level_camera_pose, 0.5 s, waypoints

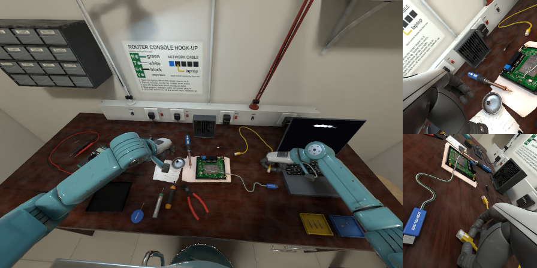R 328 593 327, -1 100 0, -85 0 53, 2, tips 18 34 106, 19 58 108, 7 45 62. L -135 460 294, 0 100 0, -23 0 -97, 50, tips 15 -14 125, 21 -79 125, 4 -79 125. Base. Head 3 47. Camera 1344, 0 73 69, 100 0 0
R582648332499600500415500553002t500500500i500500500m500500500 L466615323500600500477500403050t500500500i500500500m500500500 B500500500 E500500

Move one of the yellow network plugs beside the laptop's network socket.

R582649332500600499415500553000t500508496i501492495 Li500501500 E499500
